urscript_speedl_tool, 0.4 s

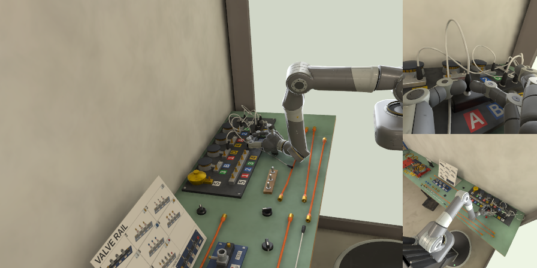R 140 957 1784, -68 2 73, 73 -7 68, 5, tips 0 -18 158, 30 94 176, 0 10 161, -30 94 177. Base. Camera 1019, -6 46 89, 99 12 0

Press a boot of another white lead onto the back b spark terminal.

speedl(in_tool([-0.009, 0.000, 0.003, 0.00, -0.02, 0.00]), a=5)
rq_move(255)
set_thumb([0.000, -0.001, 0.000])
set_index([0.000, 0.000, 0.000])
set_middle([0.000, 0.002, 0.000])
set_ring([0.000, 0.000, 0.000])
set_base([0.000, 0.000, 0.000])
